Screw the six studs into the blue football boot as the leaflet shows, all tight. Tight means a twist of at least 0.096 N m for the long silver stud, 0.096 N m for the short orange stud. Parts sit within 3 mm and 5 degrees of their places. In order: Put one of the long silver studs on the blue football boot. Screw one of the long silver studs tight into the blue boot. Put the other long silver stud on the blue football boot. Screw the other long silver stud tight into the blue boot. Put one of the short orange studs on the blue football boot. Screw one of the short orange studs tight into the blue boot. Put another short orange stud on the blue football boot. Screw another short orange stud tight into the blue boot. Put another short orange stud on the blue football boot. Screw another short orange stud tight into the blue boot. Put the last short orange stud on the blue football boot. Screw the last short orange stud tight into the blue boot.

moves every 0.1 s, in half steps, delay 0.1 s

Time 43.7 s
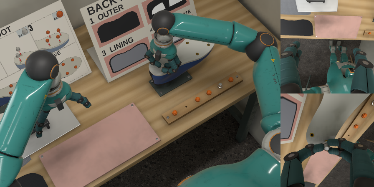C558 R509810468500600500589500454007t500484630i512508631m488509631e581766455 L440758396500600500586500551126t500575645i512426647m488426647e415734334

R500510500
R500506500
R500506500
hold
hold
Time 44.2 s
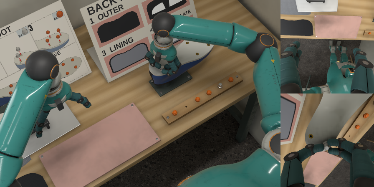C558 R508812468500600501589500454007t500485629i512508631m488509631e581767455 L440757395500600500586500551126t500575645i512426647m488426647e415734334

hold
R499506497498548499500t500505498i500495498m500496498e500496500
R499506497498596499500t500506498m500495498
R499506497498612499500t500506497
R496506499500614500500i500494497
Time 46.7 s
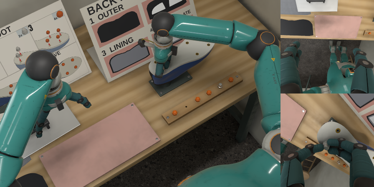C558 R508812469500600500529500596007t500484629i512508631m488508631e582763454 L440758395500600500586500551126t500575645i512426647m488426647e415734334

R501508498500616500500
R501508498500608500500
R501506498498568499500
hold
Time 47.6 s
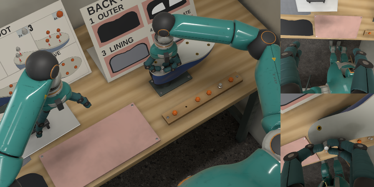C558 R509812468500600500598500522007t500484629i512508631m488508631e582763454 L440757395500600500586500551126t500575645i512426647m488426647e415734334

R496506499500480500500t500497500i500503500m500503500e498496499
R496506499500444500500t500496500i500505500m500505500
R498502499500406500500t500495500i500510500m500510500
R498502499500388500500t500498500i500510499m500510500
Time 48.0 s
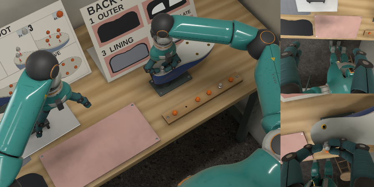C558 R508813468500600500586500551014t500481629i512512631m488512630e582763454 L440757395500600500586500551126t500575645i512426647m488426647e415734334

R498500499500386500500t500500501i500505500e500500500
R500500500500384500500m500502500
R502498501500386500500t500501500m500499500
R502498501500386500500t500501500i500499500
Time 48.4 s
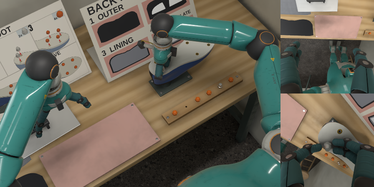C558 R508813468500600500517500598022t500480630i512519631m488520630e581764454 L440758395500600500586500551126t500575645i512426647m488426647e415734334

R500500500500384500500e500502500
R500502500500384500500
R500500500500384500500
R502502501500386500500e500500500
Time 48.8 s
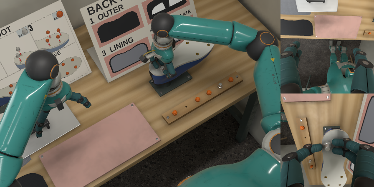C558 R508813468500600500445500583021t500480630i512518631m488518630e581765454 L440757396500600500586500551126t500575645i512426647m488426647e415734334

R502500501500386500500
R500500500500384500500
R500502500500384500500
R499500502500384500500
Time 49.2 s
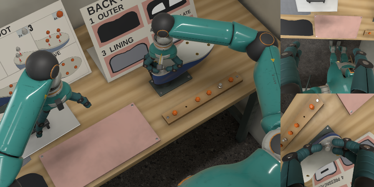C558 R508813468500600500400500502021t500480630i512518631m488518630e581766454 L440758396500600500586500551126t500575645i512426647m488426647e415734334

R499500502500386500500e500498500
R500500500500384500500
R500500500502384501500
R497500501502386501500
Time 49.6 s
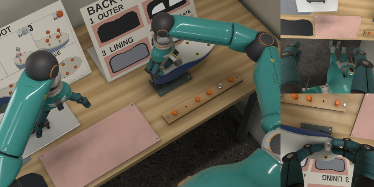C558 R508813468500600500434500425021t500480630i512518631m488518630e581766455 L440758395500600500586500551126t500575645i512426647m488426647e415734334

R497500501500386500500e498498499
R500500500500384500500
R500500500500384500500
R500502500500386500500
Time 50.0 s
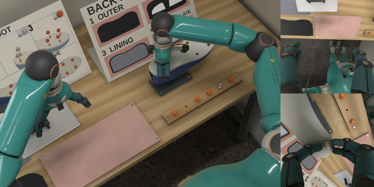C558 R508813469500600500515500401021t500480630i512518631m488518630e581766455 L440757396500600500586500551126t500575645i512426647m488426647e415734334

R498500499500394500500e498498499
R500500500500432500500
hold
R500502500
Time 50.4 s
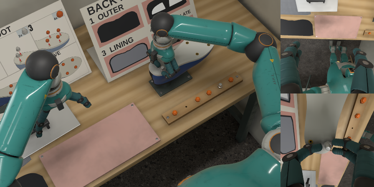C558 R508813468500600500570500428021t500480630i512518631m488518630e581767455 L440757396500600500586500551126t500575645i512426647m488426647e415734334

hold
Rt500504500i500496500m500496500
R500498500502498501500i500495500
R502498501500494500500t500504500i500495500m500495500
R501498503500496500500t500504500i500495500m500495500
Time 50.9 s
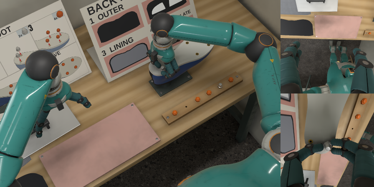C558 R508813468500600500571500429014t500484630i512515631m488515630e581767455 L440758396500600500586500551126t500575645i512426647m488426647e415734334

R500500500500500500500i500495500m500495500
R500500500500502500500t500503500i500495500m500500501
R500500500500502500500t500498500i500498500m500501500
R500502500500504500500t500501498i500499499m500499499
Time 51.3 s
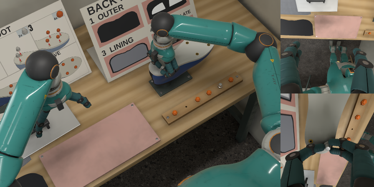C558 R508813469500600500571500429008t500486630i512511631m488512631e581767455 L440757395500600500586500551126t500575645i512426647m488426647e415734334

R500502500500506500500t500503497i500498498m500496498
R500500500500510500500
R500500500500522500500i500497499
R500500500500558500500t500503499
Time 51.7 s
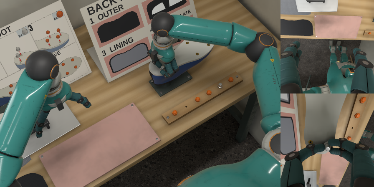C558 R508813469500600500566500425007t500486629i512510631m488512630e581767455 L440758396500600500586500551126t500575645i512426647m488426647e415734334

R500500500500594500500
R499500502500612500500i500497498m500496498e500494500
R500500500500616500500t500504499
R500500500500616500500i500496498m500495498
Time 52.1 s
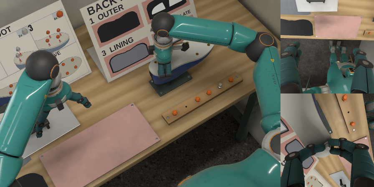C558 R508813469500600500502500400007t500487629i512510631m488512631e581767455 L440758395500600500586500551126t500575645i512426647m488426647e415734334

R500500500498616499500i500496497
R500500500498616499500t500504498i500495497m500494497e498492499
R500500500500614500500
R500500500500614500500
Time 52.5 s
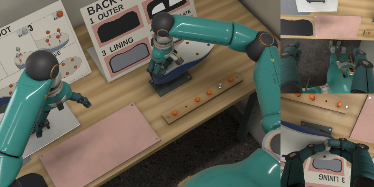C558 R509813468500600500425500434007t500487629i512510631m488512631e581766455 L440757395500600500586500551126t500575645i512426647m488426647e415734334

R499500502500616500500
R499500502500616500500
R499500502500616500500e504496499
R499500502500616500500
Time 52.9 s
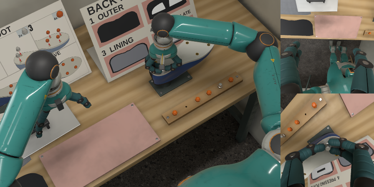C558 R508813468500600500400500503007t500487629i512510631m488512631e581766455 L440757395500600500586500551126t500575645i512426647m488426647e415734334

R499500502500616500500
R499500502500616500500e503494499
R499500502500616500500
R499500502500616500500
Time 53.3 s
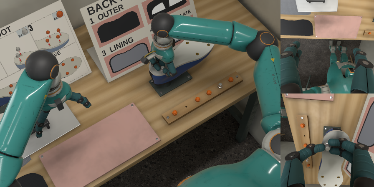C558 R508813468500600500447500585007t500487629i512510631m488512631e581765454 L440757395500600500586500551126t500575645i512426647m488426647e415734334

R499500502500614500500
R499500502500614500500e503490499
R499500502500616500500
R499500502500618500500
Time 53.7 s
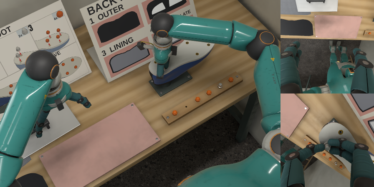C558 R508813468500600500530500595007t500486629i512510631m488511631e581764454 L440758395500600500586500551126t500575645i512426647m488426647e415734334

R499500502500616500500
R499500502500616500500
R499500502500608500500e503492499
R500500500500568500500
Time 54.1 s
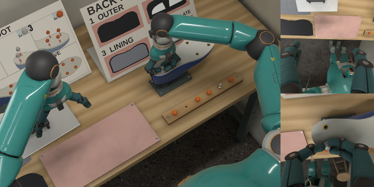C558 R508813468500600500592500539007t500486629i512510631m488511631e581764454 L440758395500600500586500551126t500575645i512426647m488426647e415734334

R500500500500524500500
hold
hold
R500500500500498500500t500502499i500497498m500497498
R500500500500496500500t500501500i500499500m500499500
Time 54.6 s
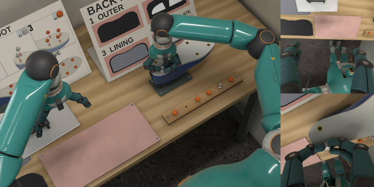C558 R508813468500600500598500520007t500486629i512510631m488511631e581762454 L440758396500600500586500551126t500575645i512426647m488426647e415734334

R500500500500492500500t500498500i500502500m500502500
R500500500500480500500t500497500i500503500m500503500
R500502500500444500500t500495500i500505500m500505500
R500502500500406500500t500495500i500507500m500506500
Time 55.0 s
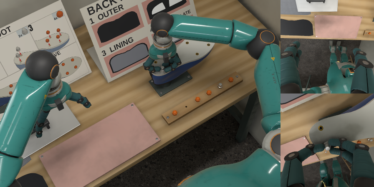C558 R508813468500600500596500528010t500485629i512511631m488513631e581763454 L440758395500600500586500551126t500575645i512426647m488426647e415734334

R501500498500386500500t500497500m500504500
R501498498500384500500e500498500
R501500498500384500500
R502500501500384500500
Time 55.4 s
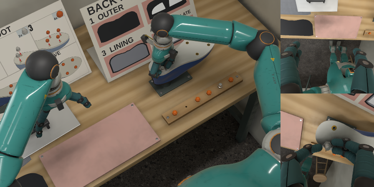C558 R508813468500600500558500581020t500481629i512517631m488518631e581764454 L440758396500600500586500551126t500575645i512426647m488426647e415734334

R502500501500384500500
R502500501500384500500e500498500
R500500500500384500500
R500500500500384500500
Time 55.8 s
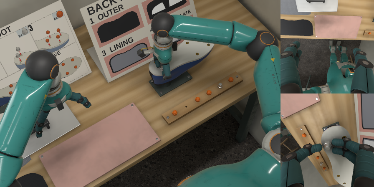C558 R508813468500600500475500597020t500480629i512518631m488518631e582764454 L440758396500600500586500551126t500575645i512426647m488426647e415734334

R500502500500384500500
R499500502500384500500
R501500503500382500500e500498500
R500500500500384500500
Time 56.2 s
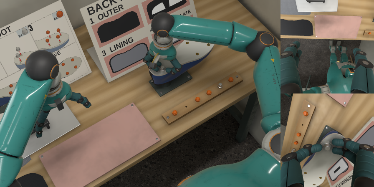C558 R508813468500600500406500533021t500480629i512518631m488518631e581766454 L440758396500600500586500551126t500575645i512426647m488426647e415734334

R500498500500386500500
R500500500500384500500
R499500502500384500500e500502500
R499500502500384500500
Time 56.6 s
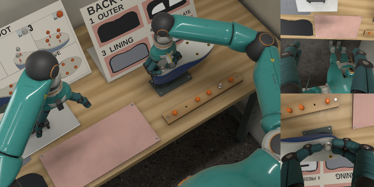C558 R509813469500600500414500449021t500480629i512518631m488518631e581766455 L440758395500600500586500551126t500575645i512426647m488426647e415734334

R499500502500384500500
R498502499500384500500e500502500
R500502500500384500500
R500498500500384500500
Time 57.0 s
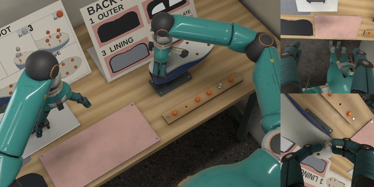C558 R508813469500600500484500401021t500480629i512518631m488518631e581767455 L440758396500600500586500551126t500575645i512426647m488426647e415734334

R498500499500384500500e498498499
R498500499500392500500
R500500500500432500500
hold
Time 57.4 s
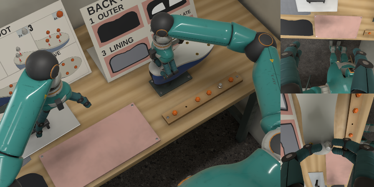C558 R508813469500600500563500422021t500480629i512518631m488518631e581767455 L440757396500600500586500551126t500575645i512426647m488426647e415734334

hold
hold
R500498500500496500500t500506501i500495500m500495500
R500498500500494500500
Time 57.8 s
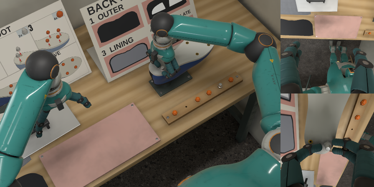C558 R508813469500600500571499430021t500480629i512518631m488518631e581767455 L440758396500600500586500551126t500575645i512426647m488426647e415734334

Rt500505500i500495500m500495500
Rt500504500i500494500m500495500
R500500500500502500500t500498500i500495500m500495500
Rt500498499i500494499m500500499
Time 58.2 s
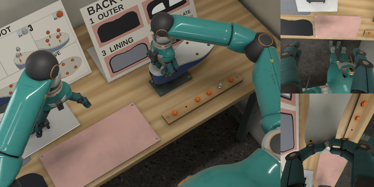C558 R508813469500600500573500432010t500486630i512513631m488513631e581767455 L440758396500600500586500551126t500575645i512426647m488426647e415734334

R500500500500504500500t500500499i500499499m500499499
R499500502500506500500t500504498i500498498m500497498
R499500502500510500500t500505498i500497498
R499500502502522501500
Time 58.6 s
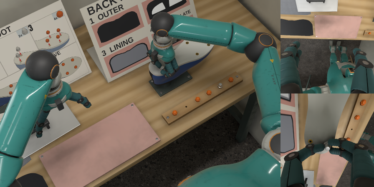C558 R508813469501600500571499429008t500486629i512510631m488512631e581767455 L440758395500600500586500551126t500575645i512426647m488426647e415734334

R500500500500558500500m500496498
R500500500500596500500m500495498e500498500
R500500500500612500500t500504499i500496498
R500500500500614500500t500504498i500496497m500494497e504496499
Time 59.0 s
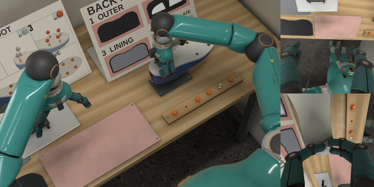C558 R508813469500600500535500406007t500487629i512510631m488512631e581767455 L440758396500600500586500551126t500575645i512426647m488426647e415734334

R500500500500616500500t500505498i500495497
R500500500500618500500
R500500500500618500500e504496499
R499500502500616500500
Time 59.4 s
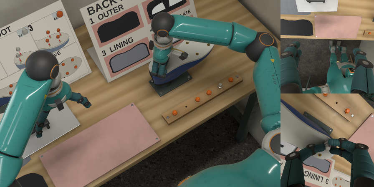C558 R508813468500600500452500412007t500487629i512510631m488512631e581767455 L440757395500600500586500551126t500575645i512426647m488426647e415734334

R499500502500614500500
R499500502499616502500e504494499
R499500502499616502500
R499500502500618500500
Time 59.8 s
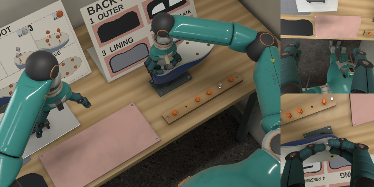C558 R509813468500600500402500480007t500487629i512510631m488512631e582766454 L440757395500600500586500551126t500575645i512426647m488426647e415734334

R499500502500618500500
R499500502500616500500e500496500
R499500502500616500500
R499500502500616500500
